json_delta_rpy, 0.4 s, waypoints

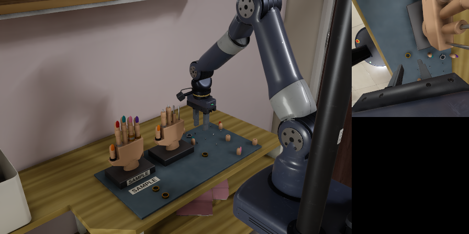R 493 -29 148, 0 0 -100, 100 1 0, 39. Base. Camera -308 746 745, 69 -56 -45, -64 -77 -3

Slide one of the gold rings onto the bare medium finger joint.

{"arm": {"position": {"x": -14.3, "y": -10.1, "z": -112.7}, "rotation": {"roll": -0.1, "pitch": 0.0, "yaw": 0.0}}, "base": {"forward": -0.1, "left": 0.2, "turn_left": 0.0}}
